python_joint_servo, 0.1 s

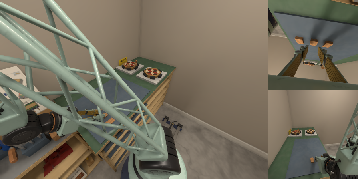R joints -33 28 140 -50 55 -13, 441 16 68, 2 -74 -67, 100 2 0, 48. Torso joints 23. Base. Head -52 41. Camera 32 144 601, 47 -59 -66, -79 -62 0
arm.servo_j([-0.583, 0.486, 2.443, -0.872, 0.965, -0.222])
arm.gripper.move(0.048)
torso.move(0.023)
base.move(0.000, 0.000, 0.000)
head.move(-0.905, 0.716)

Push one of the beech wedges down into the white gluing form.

arm.servo_j([-0.583, 0.516, 2.451, -0.895, 0.939, -0.185])
